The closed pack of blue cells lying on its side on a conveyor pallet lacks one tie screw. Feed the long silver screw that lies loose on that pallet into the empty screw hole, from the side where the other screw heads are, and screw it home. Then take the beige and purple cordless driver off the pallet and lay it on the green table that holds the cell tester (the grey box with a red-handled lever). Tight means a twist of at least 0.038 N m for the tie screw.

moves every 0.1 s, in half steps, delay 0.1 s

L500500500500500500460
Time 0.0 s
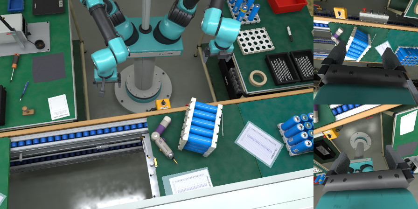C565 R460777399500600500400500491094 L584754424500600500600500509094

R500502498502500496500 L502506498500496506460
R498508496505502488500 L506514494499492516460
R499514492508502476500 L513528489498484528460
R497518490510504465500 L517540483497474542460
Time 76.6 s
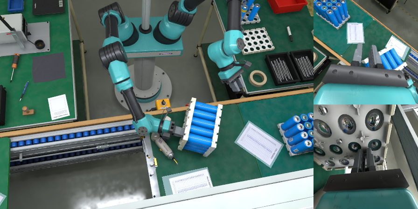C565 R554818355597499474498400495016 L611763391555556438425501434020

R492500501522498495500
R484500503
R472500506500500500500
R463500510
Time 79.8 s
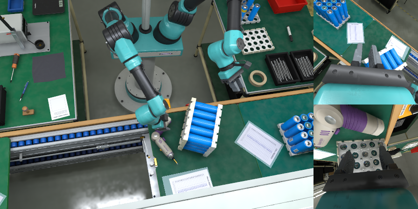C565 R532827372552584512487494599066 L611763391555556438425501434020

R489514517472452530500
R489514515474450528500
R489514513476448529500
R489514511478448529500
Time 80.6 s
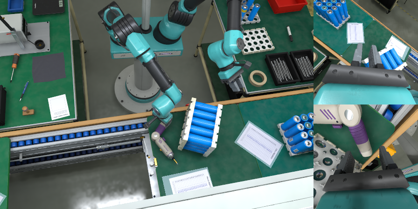C565 R528833377506600502422503562066 L611763391555556438425501434020

R502516500497486508500
R504510500500494504500
hold
hold
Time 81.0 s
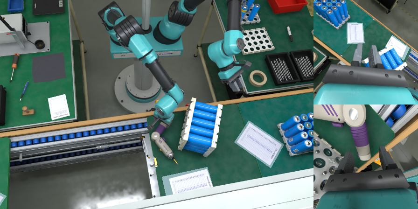C565 R528836377501600500416500554066 L611763391555556438425501434020

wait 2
R504512496500502500500
R508526495
R510540497500502502500
R510548497
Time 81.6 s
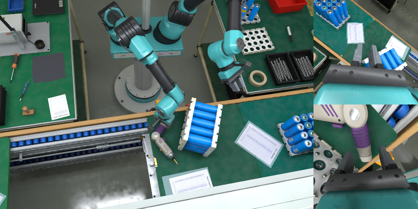C565 R529839376501600500416500555066 L611763391555556438425501434020

R506548498
R500544500
R498532500
R500520498
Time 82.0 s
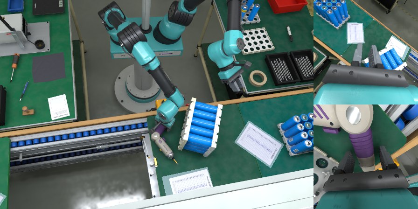C565 R531849376500600500417500555066 L611763391555556438425501434020

R500508500
hold
hold
R500500500500502500460
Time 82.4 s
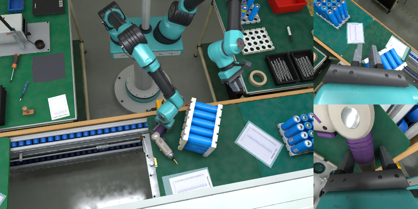C565 R531851376500600500417500555066 L611763391555556438425501434020

R500500500500502500460
R500500500500500500460
R500500500500500500460
R500500500500500500460
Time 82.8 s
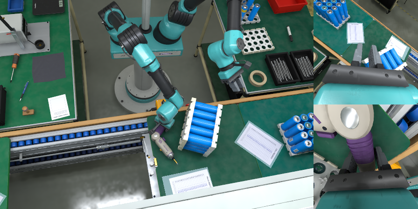C565 R531851376500600500417500556041 L611763391555556438425501434020

R500500500500500500490
R500500500500500500490
R500500500500500500490
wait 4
R498486500
R494470502
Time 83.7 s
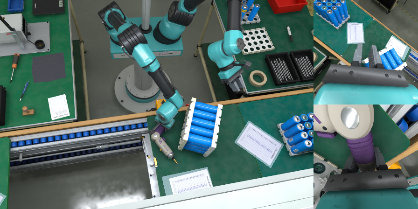C565 R531851376500600500417500556041 L611763391555556438425501434020

R486442505
R471420510
R441420520
R412438532496502500500
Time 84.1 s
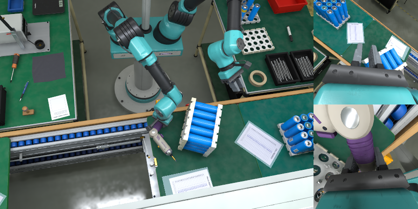C565 R526839378500600501417499556041 L611763391555556438425501434020

R391466541498512500500
R387488545498522500500
R385498545498526500500
R383496545498528500500
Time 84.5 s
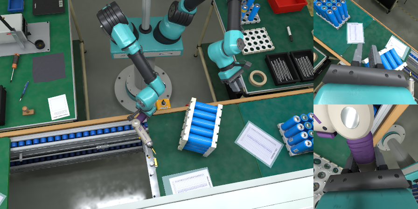C565 R502833388500600500424500565041 L611763391555556438425501434020

R383498545498528500500
R385498543498528502500
R385498545498528502500
R387498545498528502500
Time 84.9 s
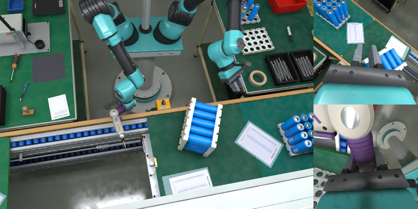C565 R477833398500600500440500580041 L611763391555556438425501434020

R383498545498528502500
R385498543498528500500
R385496543498528500500
R383496545498528502500
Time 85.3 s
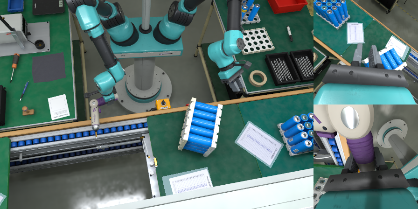C565 R452833408501600500459500591041 L611763391555556438425501434020

R383498545498528504500
R383498543500528502500
R383498543500528502500
R385496543498528504500
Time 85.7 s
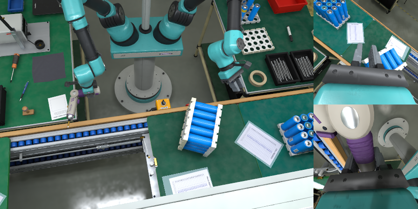C565 R426833418501600501480499598041 L611763391555556438425501434020

R385496543498528504500
R383498545498528502500
R381502545498528502500
R383506543498528504500
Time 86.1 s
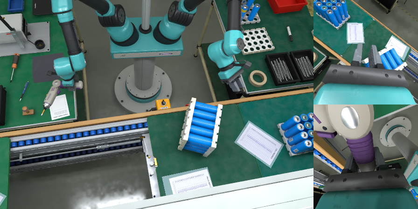C565 R401834428502600500501500600041 L611763391555556438425501434020

R385516541500528504500
R387528539500528504500
R398552536500522504500
R414572531500512504500
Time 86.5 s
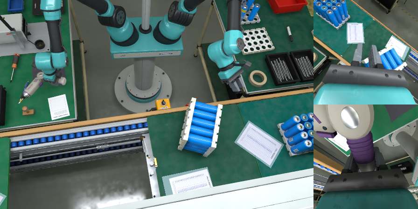C565 R377839438501600500523500597041 L611763391555556438425501434020

R441588520
R465592510
R486580501
R494564498
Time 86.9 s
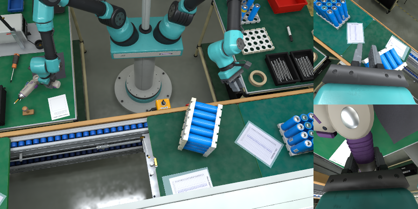C565 R366859442501600501526499597041 L611763391555556438425501434020

R500542498
R500524498
R498508498
hold
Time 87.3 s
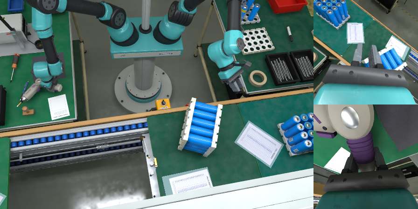C565 R366868442501600501525499597041 L611763391555556438425501434020

hold
hold
R498496498498502504500
hold
hold
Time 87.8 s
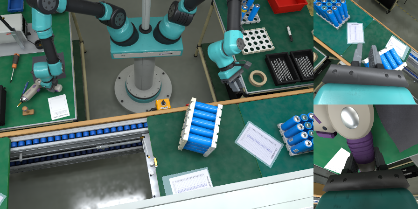C565 R366868442500600500526500596041 L611763391555556438425501434020

hold
hold
R498494498
R496492498
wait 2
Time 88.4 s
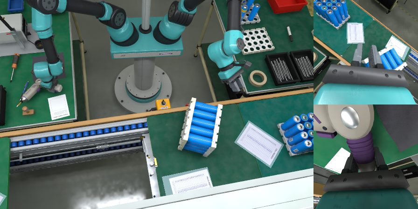C565 R366868442500600500526500596041 L611763391555556438425501434020

hold
R498498498
R498502498
R500504500
R502504500
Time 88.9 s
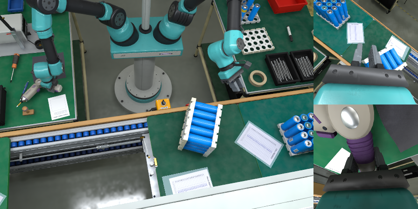C565 R366868442500600500526500596041 L611763391555556438425501434020

R502506498
R500506498
R500506498
R500504500
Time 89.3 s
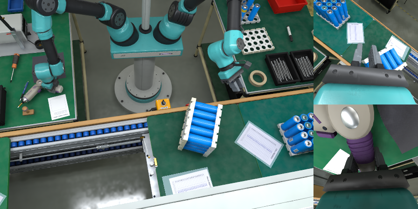C565 R366870442500600500526500596041 L611763391555556438425501434020

R500504500
R498504498
R498506498
R496504498
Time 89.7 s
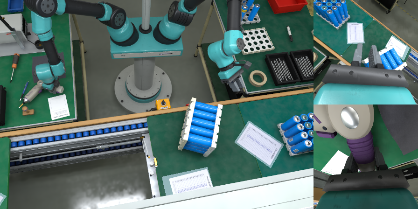C565 R367873442500600500526500596041 L611763391555556438425501434020

R496506500
R498506500
R500496500
hold
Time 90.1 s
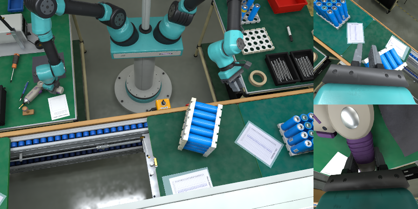C565 R367874442500600500526500596041 L611763391555556438425501434020

hold
hold
R496496498
hold
R496500498500500500525
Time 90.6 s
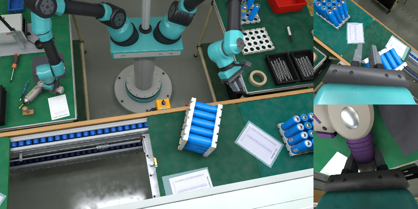C565 R367874442500600500526500596041 L611763391555556438425501434020

hold
hold
hold
hold
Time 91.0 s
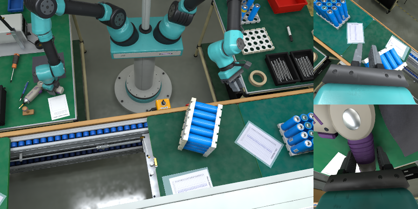C565 R366874442500600500526500596059 L611763391555556438425501434020

hold
R500496500
R500486500
R500470500
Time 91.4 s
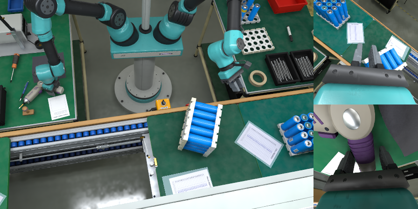C565 R366873442500600500526500596066 L611763391555556438425501434020

R500444500
R502420500
R502408500
R500410500
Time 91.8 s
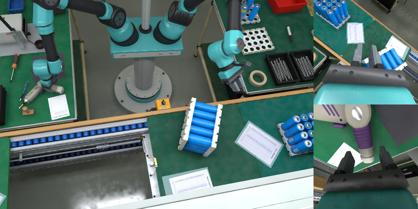C565 R366859442500600500526500596066 L611763391555556438425501434020

R500422500
R500438500
R500458500
R500474500500500500500
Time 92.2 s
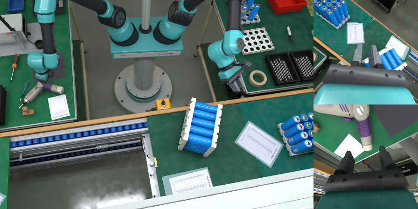C565 R366843442500600500526500596066 L611763391555556438425501434020

hold
hold
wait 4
R502500502
hold
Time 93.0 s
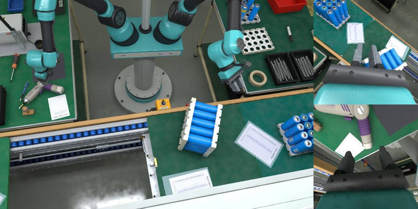C565 R366841442500600500526500596066 L611763391555556438425501434020

hold
hold
hold
hold
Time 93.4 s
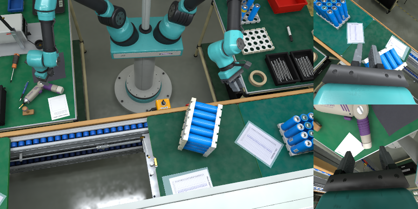C565 R367841442500600500526500596066 L611763391555556438425501434020

hold
hold
hold
hold
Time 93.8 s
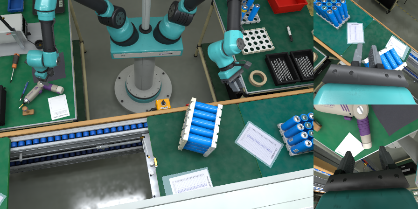C565 R367841442500600500526500596066 L611763391555556438425501434020

done
